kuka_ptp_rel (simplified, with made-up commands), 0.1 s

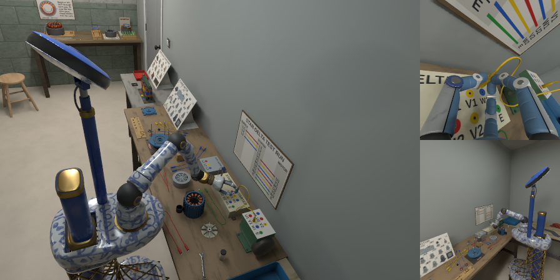R joints -32 60 -10 101 68 -63 65, 677 48 121, 81 -55 -19, -52 -84 18, 4, tips 0 -13 144, 6 6 143, -5 7 142. Torso joints 585. Base. Camera -32 -887 1302, 37 72 -59, 92 -38 11

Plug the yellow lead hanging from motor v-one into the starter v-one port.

GRIP(8.1)
SET_thumb({thumb_x 0.0, thumb_y -1.3, thumb_z 1.0})
SET_index({index_x 2.3, index_y 0.9, index_z 3.1})
SET_middle({middle_x -2.2, middle_y 1.0, middle_z 1.5})
